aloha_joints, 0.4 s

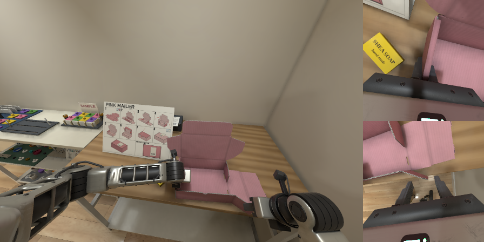R joints -6 11 -8 131 14 -103 7, 351 -188 89, 33 13 -94, 17 -98 -7, 55. L joints 41 31 -76 104 22 -82 80, 431 113 20, 42 7 -90, 16 -99 0, 9. Torso joints 482. Base. Camera 123 21 573, 80 20 -57, 24 -97 0
[0.711, 0.541, -1.323, 1.807, 0.383, -1.431, 1.404, 0.08, -0.101, 0.193, -0.133, 2.284, 0.246, -1.789, 0.123, 0.50, 0.482, 0.000, 0.000, 0.000]

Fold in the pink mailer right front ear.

[0.687, 0.531, -1.347, 1.772, 0.325, -1.395, 1.431, 0.00, -0.108, 0.220, -0.106, 2.052, 0.273, -1.567, 0.056, 0.50, 0.481, 0.000, 0.000, 0.000]
